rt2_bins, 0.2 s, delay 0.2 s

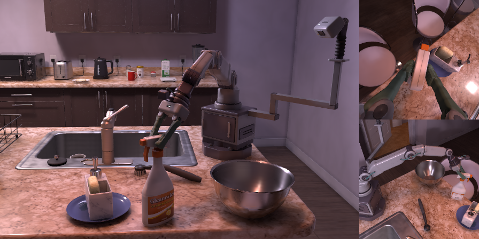R 663 192 252, 61 -8 -79, -14 -99 -1, 23. Camera 1377 889 574, -74 -63 -25, -65 76 1

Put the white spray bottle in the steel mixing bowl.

0 126 130 141 128 128 128 255
